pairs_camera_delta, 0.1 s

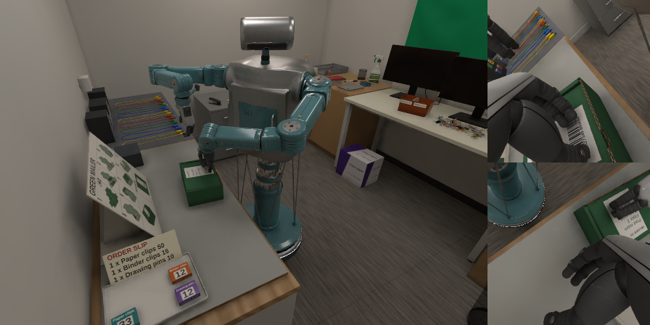R -278 -165 1196, -43 34 84, 41 90 -15, 50, tips 15 14 124, 21 79 125, 4 79 125. L -153 17 1091, 1 84 54, 48 47 -74, 35, tips 14 -21 124, 21 -71 125, 4 -71 124. Base. Camera 1493, -1 -84 -54

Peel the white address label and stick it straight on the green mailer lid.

R: position x=-1 y=+0 z=+0 rotation rx=-0.1 ry=+0.0 rz=+0.2 grip=+1 thumb thumb_x=+0 thumb_y=+0 thumb_z=+0 index index_x=+0 index_y=+0 index_z=+0 middle middle_x=+0 middle_y=+0 middle_z=+0 | L: position x=+2 y=+9 z=+4 rotation rx=-0.2 ry=+0.2 rz=-0.4 grip=+8 thumb thumb_x=+3 thumb_y=+4 thumb_z=+1 index index_x=+0 index_y=-6 index_z=+1 middle middle_x=+0 middle_y=-5 middle_z=+2 | base forward=+0 left=+0 turn_left=+0.0
